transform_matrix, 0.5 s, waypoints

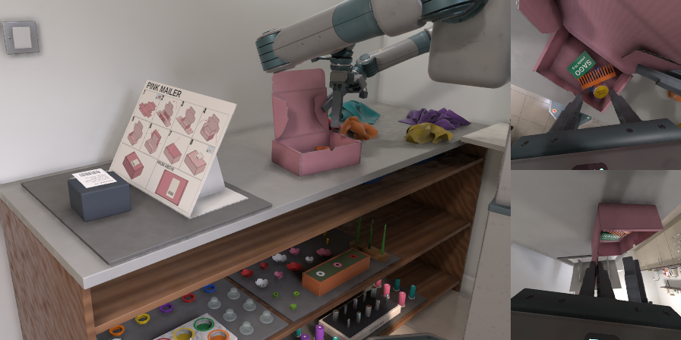R 568 -221 997, 17 86 -48, -93 30 20, 6. L 477 -146 983, 1 -1 -100, 38 -92 2, 66. Base. Camera -246 1227 1381, 57 -74 -35, -79 -61 2
right matrix: -0.317 -0.933 0.173 0.568 -0.418 0.301 0.857 -0.221 -0.852 0.199 -0.485 0.997; gripper: 0.006
left matrix: 0.923 0.384 0.009 0.477 0.385 -0.923 -0.014 -0.146 0.003 0.017 -1.000 0.983; gripper: 0.066
base: 0.000 0.000 0.000

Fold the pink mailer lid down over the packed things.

right matrix: -0.319 -0.932 0.172 0.568 -0.413 0.300 0.860 -0.221 -0.853 0.203 -0.481 0.997; gripper: 0.000
left matrix: 0.702 0.710 -0.044 0.470 0.712 -0.702 0.021 -0.169 -0.016 -0.046 -0.999 0.965
